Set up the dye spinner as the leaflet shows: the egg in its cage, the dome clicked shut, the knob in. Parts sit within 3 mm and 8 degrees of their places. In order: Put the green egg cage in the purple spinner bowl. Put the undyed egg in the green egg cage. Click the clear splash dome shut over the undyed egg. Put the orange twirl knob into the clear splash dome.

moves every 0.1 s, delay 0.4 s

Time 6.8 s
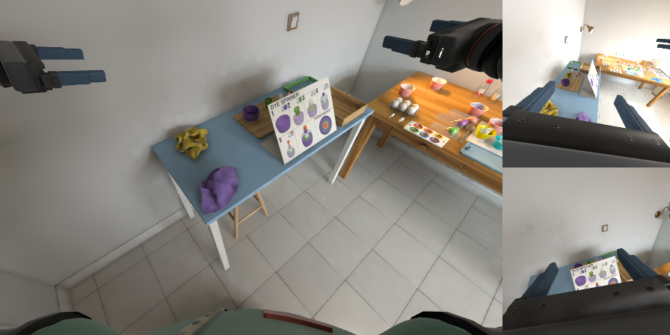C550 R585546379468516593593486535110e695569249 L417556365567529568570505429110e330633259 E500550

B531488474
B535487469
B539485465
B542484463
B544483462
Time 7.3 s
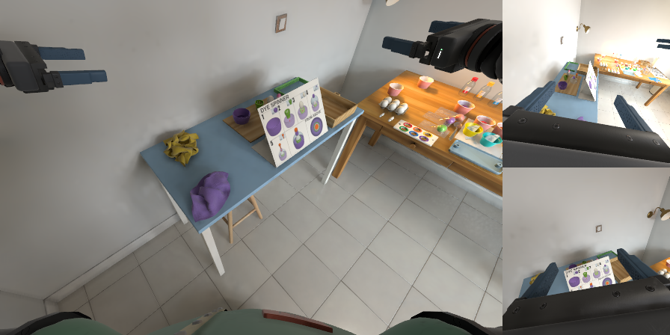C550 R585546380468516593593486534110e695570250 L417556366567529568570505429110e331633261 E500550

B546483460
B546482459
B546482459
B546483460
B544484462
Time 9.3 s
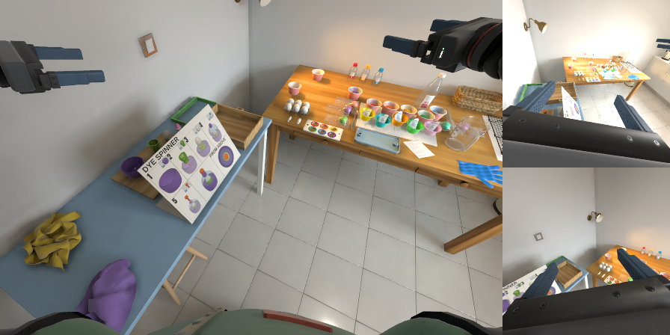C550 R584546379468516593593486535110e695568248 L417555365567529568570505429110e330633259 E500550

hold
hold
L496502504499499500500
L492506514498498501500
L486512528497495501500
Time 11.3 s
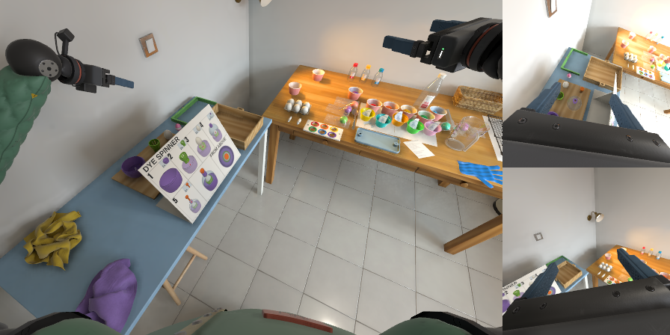C550 R585546379468516593593486534110e695568249 L394594415524564573596497472091e331624279 E500550

L486549525497495501500e519518511
L487551523
L489551521
L489552520
L490554518
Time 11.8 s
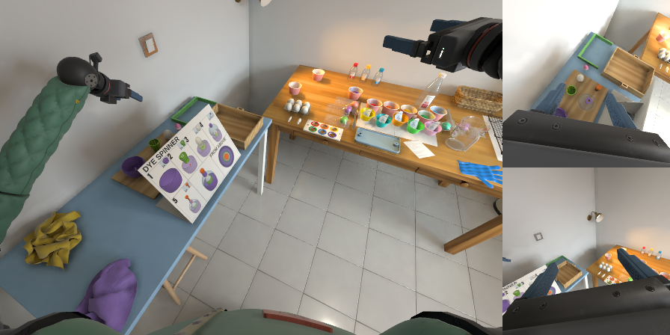C550 R584546379468516593593486535110e695568248 L386619431507575566600499490075e338628288 E500550

L491554516
L492555514
L494556513
L495554509e520518504
L496551506
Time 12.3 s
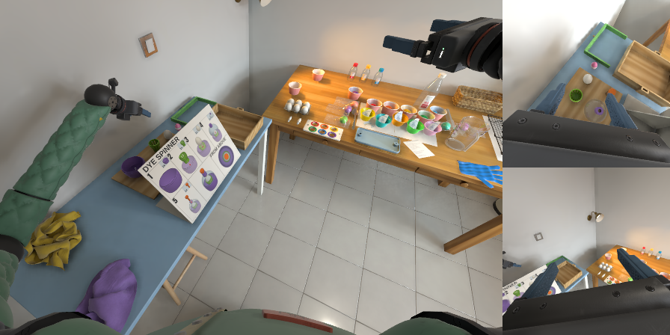C550 R584546379468516593593486535110e695568248 L380646443506576565600500492075e345636289 E500550

L497538502
L499523501
L500511499
hold
hold
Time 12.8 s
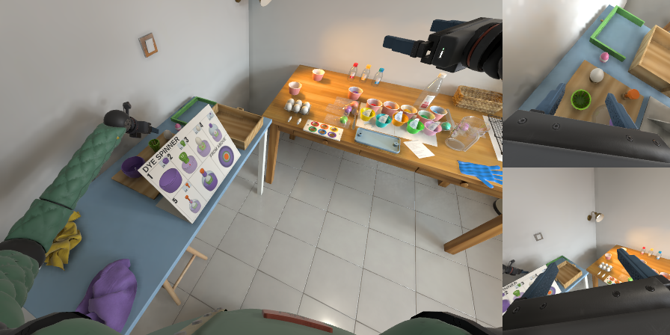C550 R584546379468516593593486535110e695568248 L377675449505576565600500492075e352644289 E500550

hold
hold
L499498499
L499497499
hold
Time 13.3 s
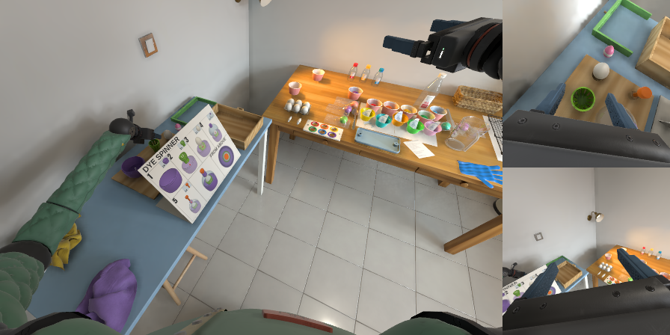C550 R584546379468516593593486535110e695568248 L377682449505576565600500492075e354646288 E500550

L499498498
hold
hold
hold
hold
hold
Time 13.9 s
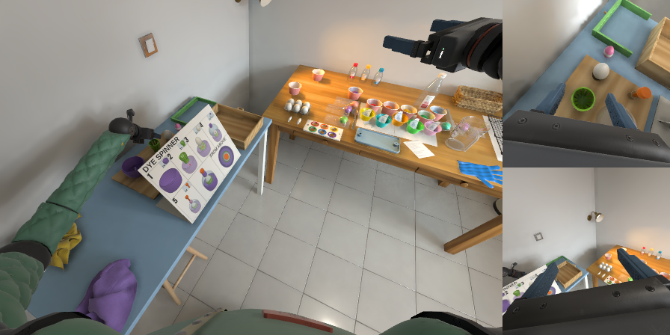C550 R584546379468516593593486535110e695568248 L377681449505576565600500492075e354646288 E500550

L499504500
L499511500
L500520500
L500523500
L500519499
L500512499
L499505499
hold
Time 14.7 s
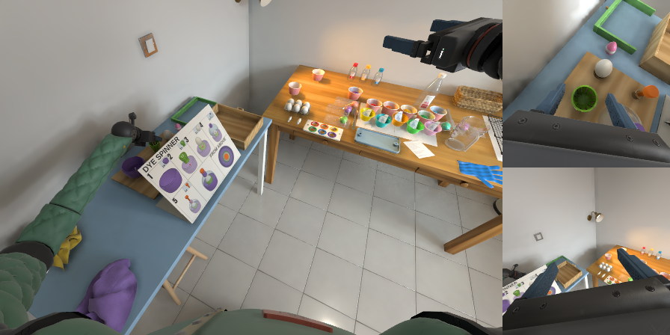C550 R584546379468516593593486535110e695568248 L377687450505576565600500492075e355647288 E500550

hold
hold
L500499499500500500474
hold
hold
hold
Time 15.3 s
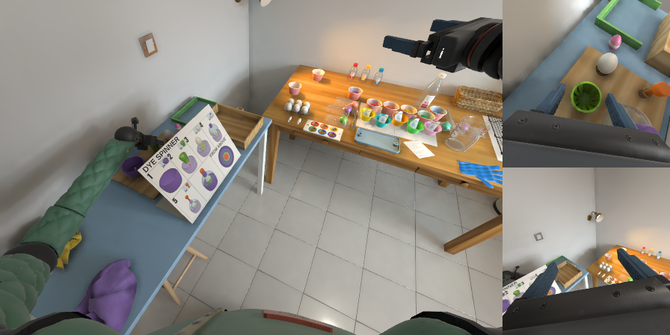C550 R584546379468516593593486535110e695568248 L377692450505576565600500492075e357649288 E500550

L499499499500500500495
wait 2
L499492498
L498483496500501500500
L495471489501504500500
L492465479501506500500
L486467466500508500500
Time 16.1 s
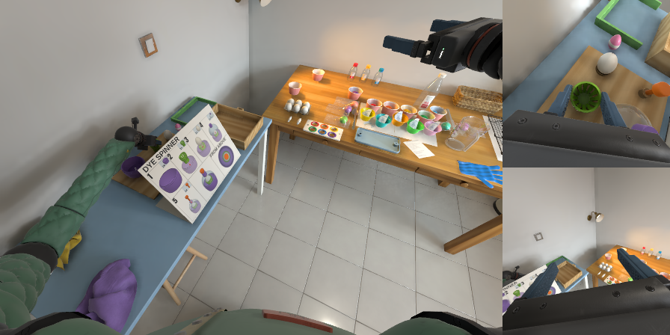C550 R584546379468516593593486535110e695568248 L377692450505576565600500492052e357649288 E500550

L482475456500510499500e467482467
L480484449500511499500e466481460
L479491448500511499500
L480497450500509500500
L481501453500508500500
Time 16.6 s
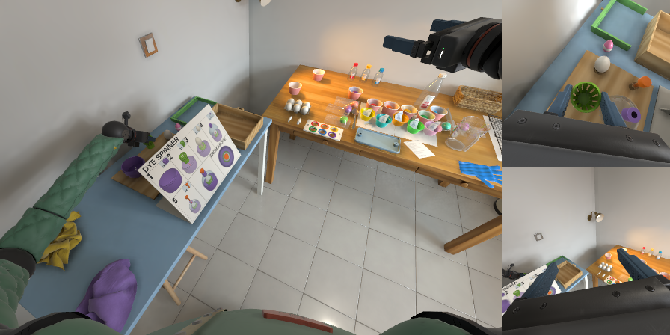C550 R584546379468516593593486535110e695568248 L374679442509576565599501485052e347643281 E500550

L486505465
L492506480499502500500
L498505492499501500500
hold
hold
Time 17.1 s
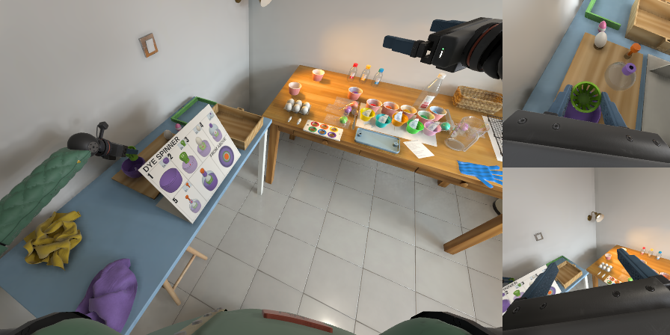C550 R585545379468516593593486535110e695568249 L365676417520575563595500469052e329631259 E500550

L500498498
hold
hold
hold
hold
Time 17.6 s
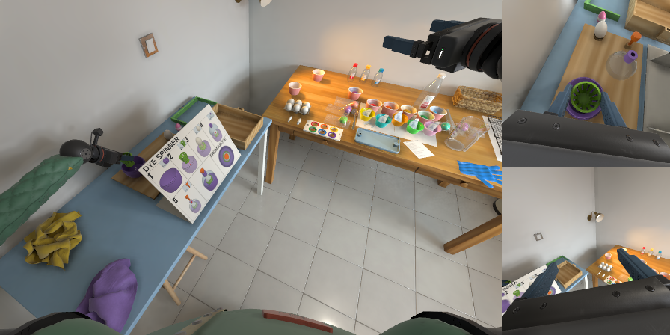C550 R585546379468516593593486535110e695569249 L363678412522576561594500466052e327629254 E500550

hold
hold
hold
L501498499
hold
hold
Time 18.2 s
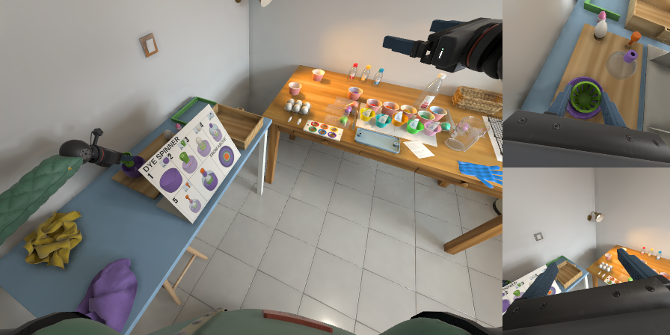C550 R585546379468516593593486535110e695569249 L363678412522576561594500466052e327628254 E500550

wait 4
L502503502
L504508505
L505515505
L502518502
L501517500
L500512499
L500508499
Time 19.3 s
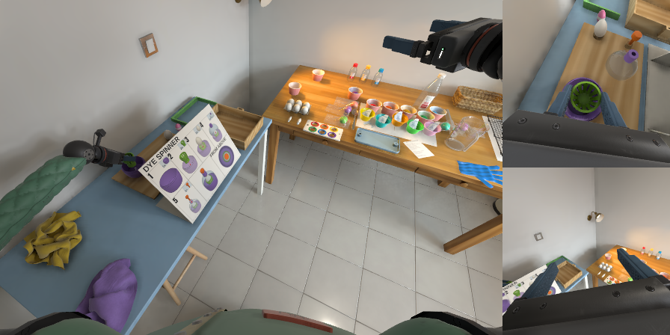C550 R585546379468516593593486535110e695569249 L364680414522576561594500466052e328630256 E500550

L500507498
L500507499
L500505499
L500503499
hold
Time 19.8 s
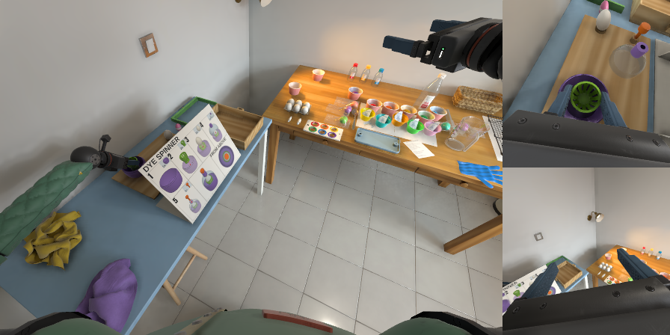C550 R585546379468516593593486535110e695568249 L364688414522576561594500466052e331634256 E500550

hold
L500499499500500500510
hold
hold
hold
hold
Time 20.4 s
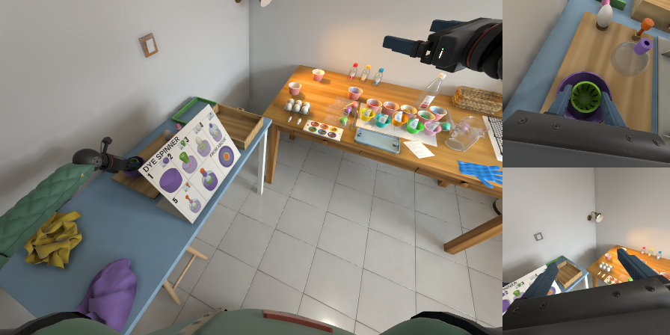C550 R585546379468516593593486535110e695569249 L364690414522576561594500466052e332635256 E500550

hold
L500492499
L500485500
L502478505
L506477512500501500500
L513481527501503500500
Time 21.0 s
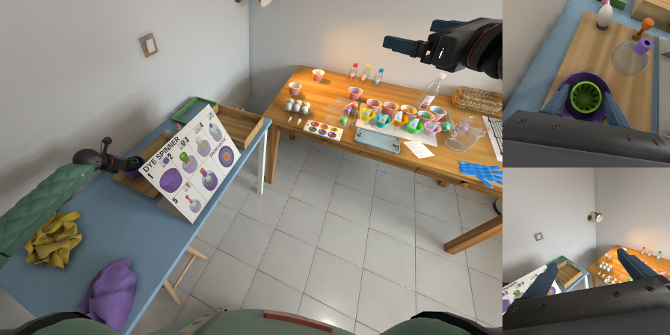C550 R585546379468516593593486535110e695568249 L364691414522576561594500466062e332635256 E500550

L519488541501504500500
L523495549500504500500
L523497550500505500500
L524498551500505500500e535513556
L522497549501505500500e536509555
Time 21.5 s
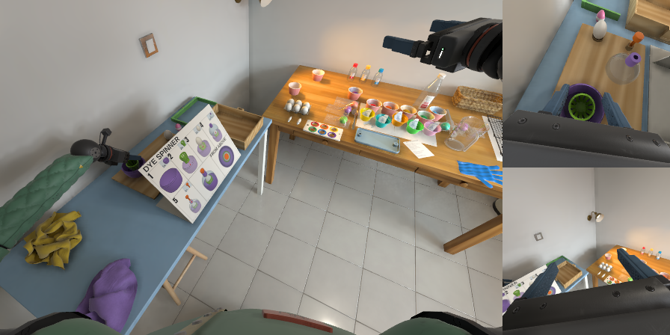C550 R585546379468516593593486535110e695569249 L366682420523576561594500465062e332634262 E500550

L523497550501505500500e538505557
L522497550501505500500e538499557
L522499547500504500500e538497554
L520500544500503500500e538495551
L514504531
